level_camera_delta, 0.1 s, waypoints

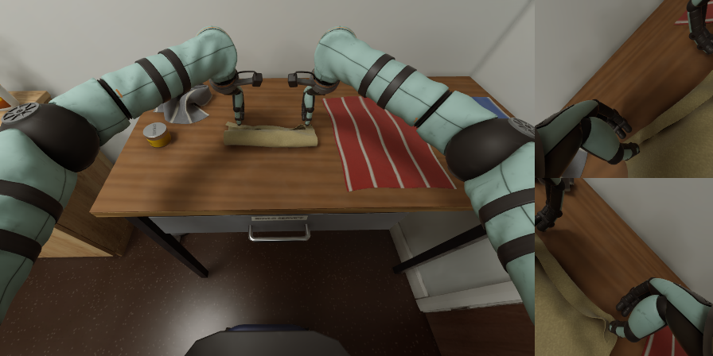R 109 374 473, -4 97 -25, 0 25 97, 17, tips 12 25 104, 18 54 105, 4 54 105. L -77 375 476, 5 97 -25, 0 -25 -97, 17, tips 13 -24 104, 18 -54 105, 3 -55 105. Base. Head 0 39. Camera 524, 0 81 59, 100 0 0

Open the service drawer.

R498495499506500501505t500498500i500502500m500502500 L501495499503499499505t500502500i500498500m500498500 B500500500 E496499
